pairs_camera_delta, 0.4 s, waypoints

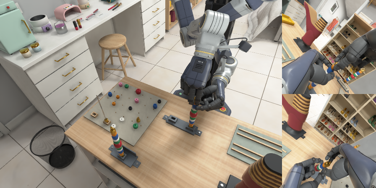R 190 13 610, 9 70 71, -51 65 -57, 22, tips 15 28 124, 24 66 126, 7 65 125, -10 41 66, -21 39 60. L 198 38 638, -91 41 -4, -32 -65 68, 5, tips 16 -33 124, 16 -62 125, 7 -45 63, -10 -43 56, -22 -41 51. Base. Camera 652, -9 -70 -71

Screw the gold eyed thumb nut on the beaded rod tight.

R: position x=-1 y=+0 z=+0 rotation rx=-4.2 ry=-31.5 rz=-31.6 grip=+1 thumb thumb_x=+0 thumb_y=+0 thumb_z=+0 index index_x=+0 index_y=+0 index_z=+0 middle middle_x=+0 middle_y=-1 middle_z=+0 ring ring_x=+0 ring_y=+0 ring_z=+0 little little_x=+0 little_y=+0 little_z=+0 | L: position x=+0 y=+0 z=+0 rotation rx=+0.0 ry=+0.0 rz=-0.1 grip=-5 thumb thumb_x=+1 thumb_y=-14 thumb_z=-5 index index_x=+2 index_y=+13 index_z=-4 middle middle_x=+0 middle_y=+0 middle_z=+0 ring ring_x=+1 ring_y=+1 ring_z=+0 little little_x=+1 little_y=+1 little_z=+0 | base forward=+0 left=+0 turn_left=+0.0
